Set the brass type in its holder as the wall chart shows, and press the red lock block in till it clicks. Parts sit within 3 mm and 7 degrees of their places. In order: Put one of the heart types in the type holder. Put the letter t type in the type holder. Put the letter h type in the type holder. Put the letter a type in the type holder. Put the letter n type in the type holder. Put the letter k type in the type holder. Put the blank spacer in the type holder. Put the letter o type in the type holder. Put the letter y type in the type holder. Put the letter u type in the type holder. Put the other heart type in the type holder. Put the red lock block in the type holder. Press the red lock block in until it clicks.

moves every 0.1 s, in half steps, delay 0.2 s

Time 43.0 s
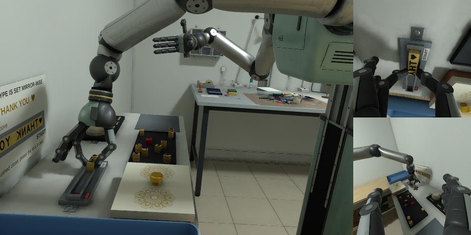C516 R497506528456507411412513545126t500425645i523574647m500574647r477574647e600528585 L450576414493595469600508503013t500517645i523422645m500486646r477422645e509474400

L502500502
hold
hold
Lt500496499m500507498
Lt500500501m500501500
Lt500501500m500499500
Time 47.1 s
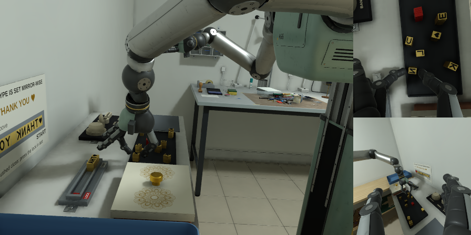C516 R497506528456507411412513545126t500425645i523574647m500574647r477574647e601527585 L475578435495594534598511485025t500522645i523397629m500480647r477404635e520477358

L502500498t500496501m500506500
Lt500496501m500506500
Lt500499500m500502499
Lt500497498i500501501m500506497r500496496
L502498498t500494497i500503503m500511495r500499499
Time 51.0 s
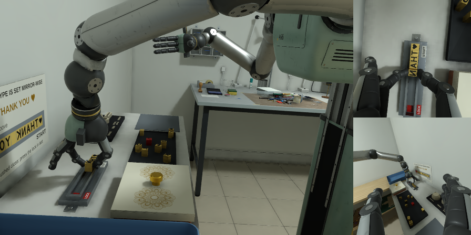C516 R497506528456507411412513545126t500425645i523574647m500574647r477574647e600527585 L450576409491594533600509503013t500518644i523416643m500487646r477422645e520477358

L502504502e493494509
Le497498506
L502500502
hold
hold
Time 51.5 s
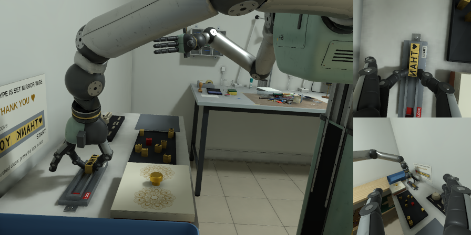C516 R497506528456507411412513545126t500425645i523574647m500574647r477574647e600528585 L450577409491594533600509504013t500518644i523416643m500487646r477422645e520477358

Lt500496498i500498499m500506498
Lt500500501i500499500m500501500
Lt500501500m500499500
hold
Lt500501500i500501500m500499500
Lt500502500i500499500m500499500r500498499
Lt500503500i500498499m500497500r500496498
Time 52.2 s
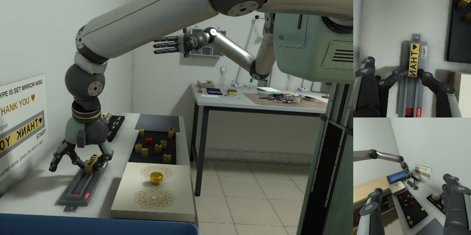C516 R497506528456507411412513545126t500425645i523574647m500574647r477574647e600528585 L450577410491594533600509503016t500519645i523415643m500485646r477422645e520477358

Li500499500r500496498
L502496498t500504500i500498499m500497500
L502490498
L502482498t500502500i500496498m500498500r500497498
L502476498t500499500i500492495r500489493
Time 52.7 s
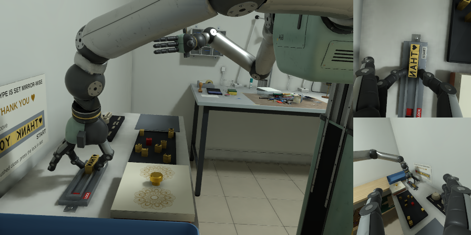C516 R497506528456507411412513545126t500425645i523574647m500574647r477574647e600528585 L450576410491594533600509503023t500522645i523414642m500482646r477418643e520477358

L510472501500502500500i500491493r500487491
L521470508498506500500i500494495m500499500r500486490
L542474520498514500500i500492493r500490493
L568480535498522500500i500492493r500493494
L589488545498528500500r500496497
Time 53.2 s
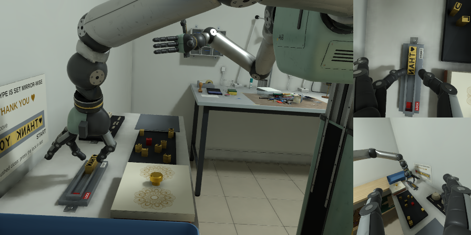C516 R497506528456507411412513545126t500425645i523574647m500574647r477574647e600528585 L453570411491594533600509500024t500522644i523406636m500480646r477404634e521472355

L602494552500532502500i500496497e513486485
L606500551500534500500
L606504551500534500500
L599510548500532500500
L587510543502528500500e497504506
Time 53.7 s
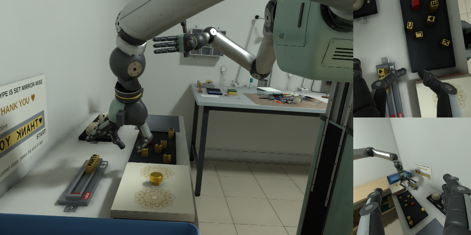C516 R497506528456507411412513545126t500425645i523574647m500574647r477574647e601527585 L478568425500595533595510472025t500522644i523397629m500480646r477398629e524470351

L566510533502522500500
L538508518500512500500
L519508508
L508506501
L502504498502502500500
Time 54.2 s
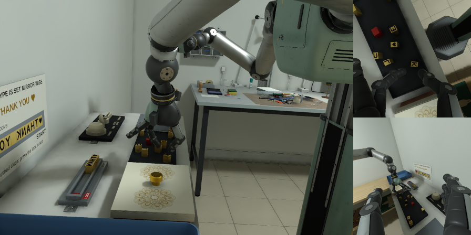C516 R497506528456507411412513545126t500425645i523574647m500574647r477574647e600527585 L495571434506595532588511454025t500522644i523398629m500480646r477398630e523471352

hold
L502500498500500500500
hold
hold
hold
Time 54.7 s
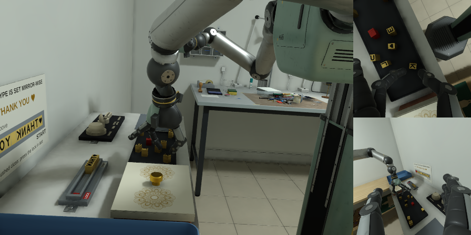C516 R497506528456507411412513545126t500425645i523574647m500574647r477574647e600527585 L496572434506594532588510453025t500522644i523398629m500480646r477398630e523472352

L502506502
L503514506500502500500
L505520508
L505520506
L506518503
L506514503t500499500m500501500
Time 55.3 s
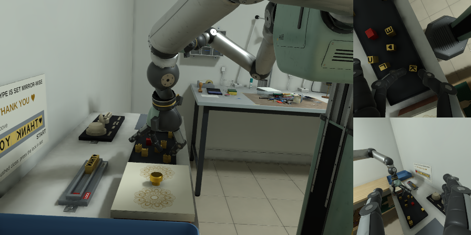C516 R497506528456507411412513545126t500425645i523574647m500574647r477574647e600527585 L496576436507594532587510452025t500522644i523398629m500480646r477398630e522474354

L504508502t500496500m500505500
L502504500
Lt500496500m500505500
Lt500496500m500505500
Lt500496500m500505500
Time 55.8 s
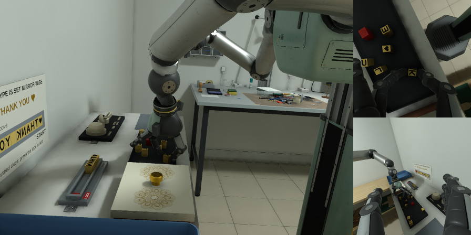C516 R497506528456507411412513545126t500425645i523574647m500574647r477574647e600527585 L497579437507594532587510452018t500519644i523398629m500484647r477398630e522476355

Lt500499500m500504499
L502496498t500496498i500504503m500508496r500502502
L502490498t500493497i500506505m500513494r500506505
L502482498t500492497i500506505m500512495r500507506
L502472498t500491497i500506505r500507505
L500464498i500506505r500506505e500474498
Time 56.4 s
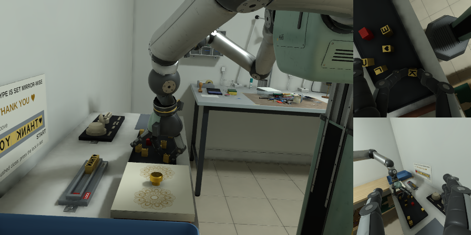C516 R497506528456507411412513545126t500425645i523574647m500574647r477574647e600527585 L497577437506594532587510452013t500518645i523402633m500487646r477401633e522475354

L491460493500498500500i500507505r500507505
L480462484500494500500i500507504r500507504
L459468468498486500500
L439478454498478500500i500506503r500504503
L424488449500476500500i500507504r500506503
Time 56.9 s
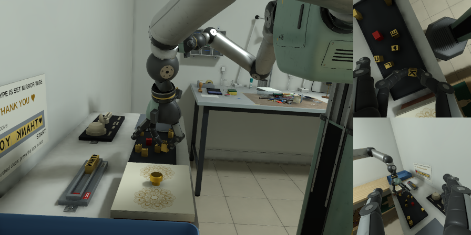C516 R497506529456507411412513545126t500425645i523574647m500574647r477574647e600527585 L493568434505595532589510455013t500517645i523412640m500486646r477412640e524469352

L420496444498474500500e502500496
L420500442498472500500i500506503r500501500e498496502
L418500442500472502500r500502501
L420502444500472502500i500503501r500504501
L422506444500472502500
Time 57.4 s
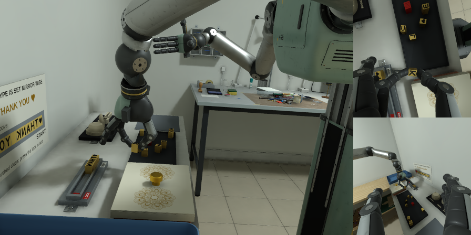C516 R497506528456507411412513545126t500425645i523574647m500574647r477574647e600527585 L471566419498595532597510478013t500517645i523420644m500486646r477418643e524469350

L429506451500476502500
L439506458500480502500
L461506472500486502500
L480506486500492502500
L495504494
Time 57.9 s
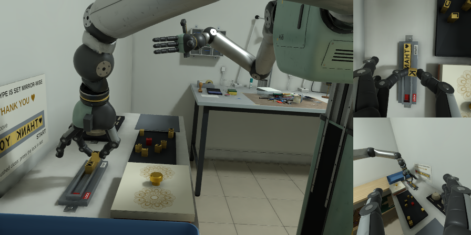C516 R497506528456507411412513545126t500425645i523574647m500574647r477574647e600527585 L452568406490595531599510501013t500517645i523422645m500486646r477422645e522472354

L502504498
hold
hold
L502500500
Le497494506
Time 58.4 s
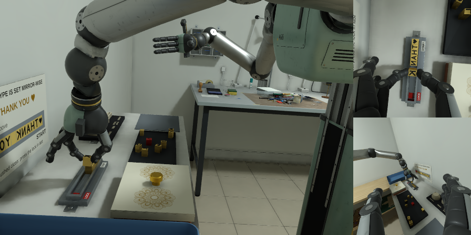C516 R497506528456507411412513545126t500425645i523574647m500574647r477574647e600527585 L450569405489595531599511503013t500517645i523422645m500486646r477422645e522473354

hold
hold
hold
hold
L502502500502498496500
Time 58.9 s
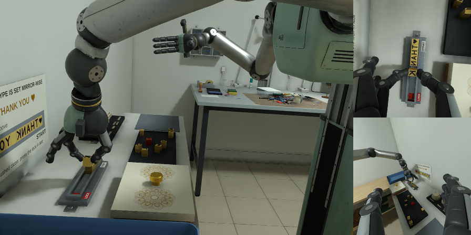C516 R497506528456507411412513545126t500425645i523574647m500574647r477574647e600528585 L450569405489595531599511503013t500517645i523422645m500486646r477422645e522472354

L500508502503498494500
L500514502
L502516500502500498500
L502514500
L502512500
L502512498
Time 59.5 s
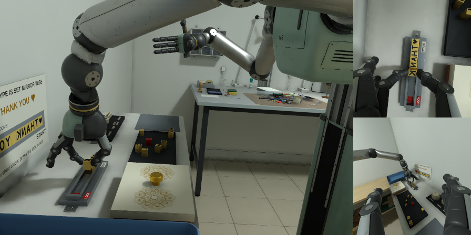C516 R497506528456507411412513545126t500425645i523574647m500574647r477574647e600528585 L450573406492594532600507504013t500517645i523422645m500486646r477422645e521475357

L502510498
L502506500
L502504500
L502502502
L502500502
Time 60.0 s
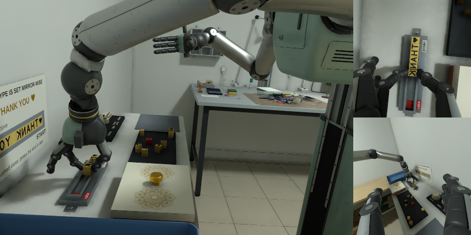C516 R497506528456507411412513545126t500425645i523574647m500574647r477574647e600528585 L450576406492594532600507504013t500517645i523422645m500486646r477422645e520476357

L502500502
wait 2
Lt500493498m500508497
Lt500498499m500503499
Lt500501500m500499500
hold
Lt500501500m500499500
Lt500501500
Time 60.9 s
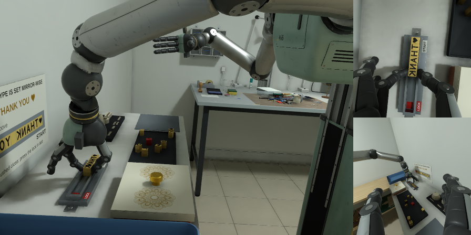C516 R497506528456507411412513545126t500425645i523574647m500574647r477574647e600528585 L450576406492594532600507504016t500519645i523422645m500485646r477422645e520477358

Lt500502500i500497499m500497500r500497499
Lt500503500
Lt500502500m500498500
Lt500501500i500489493m500499500r500489494
Lt500501500i500486492m500498500r500486492
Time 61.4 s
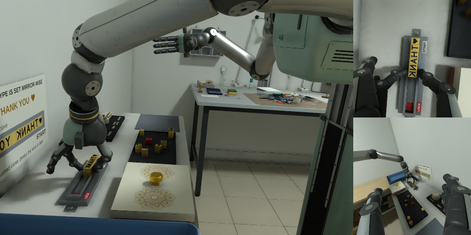C516 R497506528456507411412513545126t500425645i523574647m500574647r477574647e600528585 L450576406492594532600507504021t500521645i523419644m500482647r477420644e520477358

L504492498i500487492r500487492
L504486498i500488491m500498500r500489492
L502478500i500492493r500491493
L502474502i500493494r500493495
L507472511498506502500r500495496
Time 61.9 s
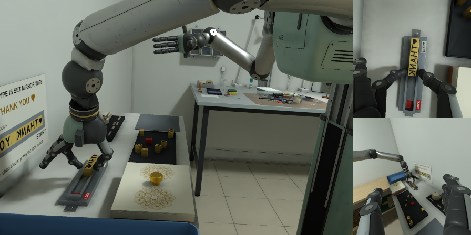C516 R497506528456507411412513545126t500425645i523574647m500574647r477574647e600528585 L450574406492594532600507504024t500522645i523401632m500480647r477402633e520476357

L513472527497514506500
L520476556493528515500
L528484582488540521500r500498498e486476522
L534490599486548524500e480472540
L537496605484552524500
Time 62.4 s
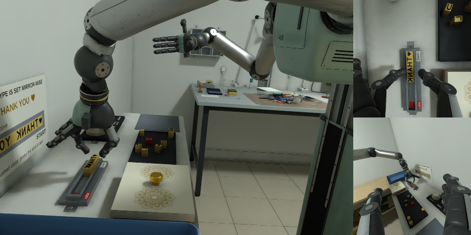C516 R497506528456507411412513545126t500425645i523574647m500574647r477574647e600527585 L454568418488595529597517483025t500522645i523398629m500480647r477400632e520470358

L537500605482552524500
L537498607482554524500
L537498607482554524500r500497497e475480585
L537498605480552522500e478480595
L537500607478552520500e481484610
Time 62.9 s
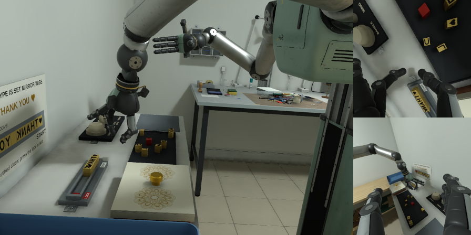C516 R497506528456507411412513545126t500425645i523574647m500574647r477574647e600528585 L463567448479596521570530435025t500522645i523398629m500480647r477399631e513465376

L537500607478554520500e488486618
L537504605478554518500e497490623
L537508603476552519500e505496630
L531508591478546516500e512506615
L528510580481538512500e513524589
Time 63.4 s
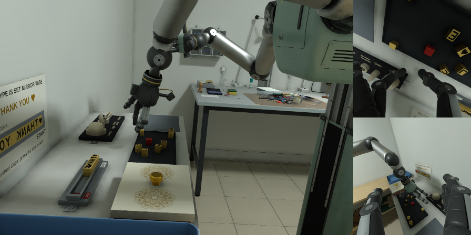C516 R497506528456507411412513545126t500425645i523574647m500574647r477574647e600528585 L472569478470595512524520405025t500522645i523398629m500480647r477400631e511461409

L517512551489524509500e509528553
L508510523494512505500e505524526
L505506506498506502500e499524508
L502504500e498520498
L504504498
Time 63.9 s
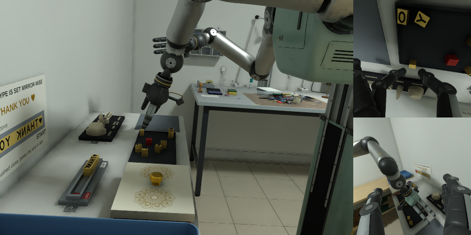C516 R497506528456507411412513545126t500425645i523574647m500574647r477574647e600527585 L476572491465593509502510401025t500522645i523398629m500480647r477400631e513467422

hold
hold
L502500498
hold
hold
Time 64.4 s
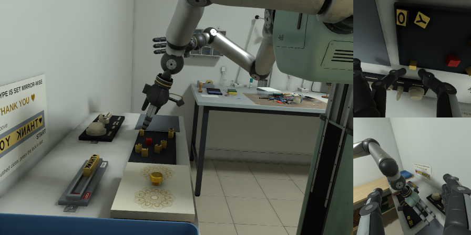C516 R497506528456507411412513545126t500425645i523574647m500574647r477574647e600528585 L476572491465593509502510401025t500522645i523398629m500480647r477400631e512468421

hold
L498504500500498500500
L494512501500496500500
L492516501
L492518501e498528504
L494516499e500528500
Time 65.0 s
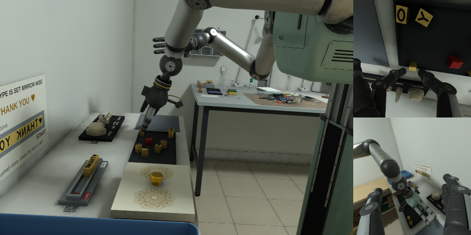C516 R497506528456507411412513545126t500425645i523574647m500574647r477574647e600528585 L475575491465593508504510401025t500522645i523398629m500480647r477400631e513470423

L498512496t500498500m500502500r500498498e500524498
L500506498t500495500m500505500
L500504498
Lt500495500m500505500
Lt500495500m500505500
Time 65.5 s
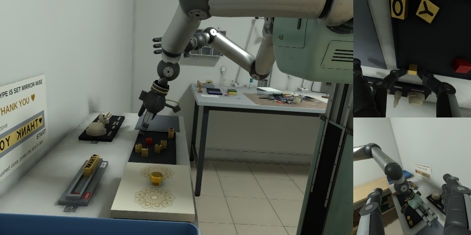C516 R497506528456507411412513545126t500425645i523574647m500574647r477574647e600528585 L473579491465593508504510401018t500519645i523398629m500483647r477400632e512475422

Lt500499500m500502500
Lt500497498i500502502m500506497r500498498
L502496498t500493497i500506505m500511495r500501501
L502488498t500492496m500513494r500505504
L502478498t500492497i500506505m500512495r500506505
L502464498t500492497i500506505r500507505
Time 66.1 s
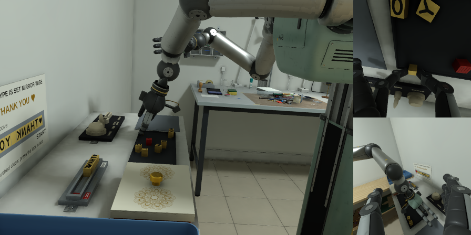C516 R497506528456507411412513545126t500425645i523574647m500574647r477574647e600528585 L473578491465593508504510401014t500517645i523401632m500486646r477402633e512475422

L502454496500498500500i500507505r500506504
L499450486502492500500i500507505
L495450472502486498500i500506504r500505503
L488462443501472494500i500506504r500506503
L480474420501460490500e494484458
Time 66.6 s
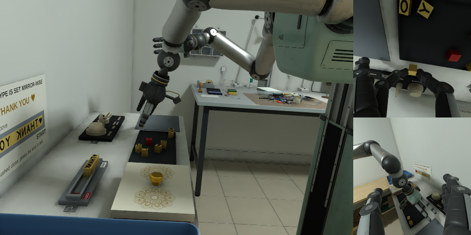C516 R497506529456507411412513545126t500425645i523574647m500574647r477574647e600528585 L473568489465593508508511401013t500517644i523410639m500486646r477411639e511468418

L474486404501452490500r500505503
L473492398501448492500i500501500r500505503
L473498394499446494500
L475500392497444494500e498496462
L475498396498446496500i500503501r500501500e501484468
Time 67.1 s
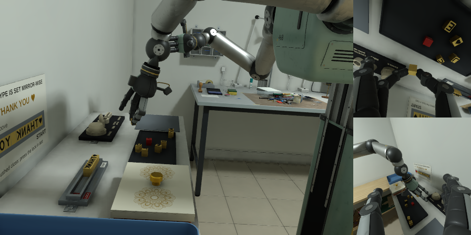C516 R497506528456507411412513545126t500425645i523574647m500574647r477574647e600528585 L466563465472596496548510413013t500517644i523416643m500486646r477419644e510467403

L473496394496446498500i500504502e501482474
L473498392496446498500i500505502e504472479
L473498392496444500500i500504502r500502500e503478486
L473500394494446503500e500498484
L473504396492446505500e500512482
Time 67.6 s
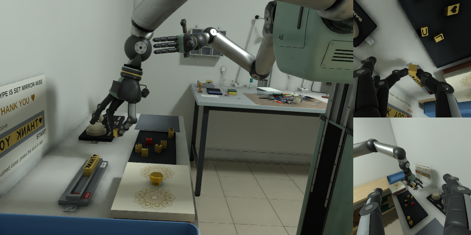C516 R497506528456507411412513545126t500425645i523574647m500574647r477574647e600528585 L459563436481596481586506449013t500517644i523420644m500486646r477421644e510461395

L473508398493448507500e499520486
L476510404493452507500
L482512425492462505500
L489514449494474505500
L495514474496488504500
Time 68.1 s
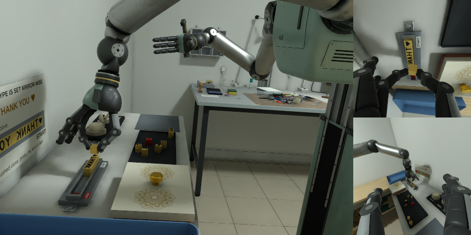C516 R497506528456507411412513545126t500425645i523574647m500574647r477574647e600528585 L452565408490594468599509495013t500517644i523422645m500486646r477423645e510466391

L499512490
L502508498
L504506498500500500500
L504504498
hold
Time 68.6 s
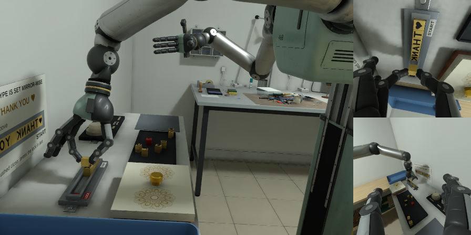C516 R497506528456507411412513545126t500425645i523574647m500574647r477574647e600528585 L450569403491593465599511503013t500517644i523422645m500486646r477423645e510469391

hold
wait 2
L502504498502500498500
L500510498
L502516500502498498500
L502516500
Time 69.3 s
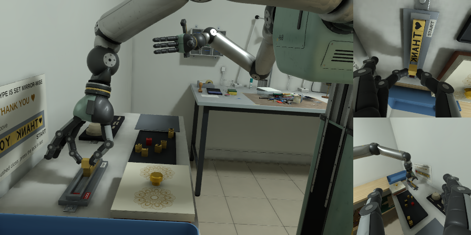C516 R497506528456507411412513545126t500425645i523574647m500574647r477574647e600528585 L451570403492594466599509503013t500517644i523422645m500486646r477423645e510470391

L502516498
L502516498
L502514500
L502510500
L502508498
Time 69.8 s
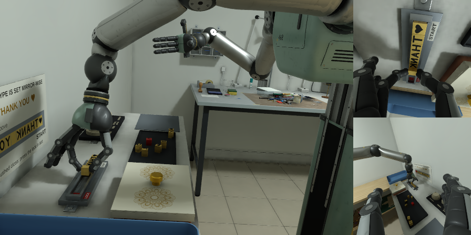C516 R497506528456507411412513545126t500425645i523574647m500574647r477574647e600528585 L450575403493594466600509504013t500517644i523422645m500486646r477423645e510474393

L502506498
L502502502
L502504502
L502504502
hold
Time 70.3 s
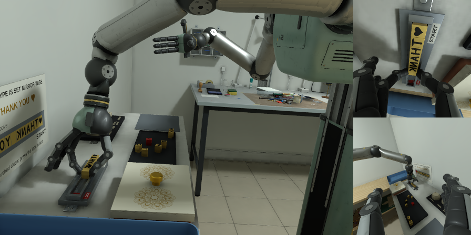C516 R497506528456507411412513545126t500425645i523574647m500574647r477574647e600528585 L450577404493594466600509504013t500517644i523422645m500486646r477423645e510475394

hold
Lt500496499m500506498
Lt500500501m500501500
Lt500501500m500499500
L502504502t500501500
Lt500502500m500500499
Li500498499m500499499r500498499
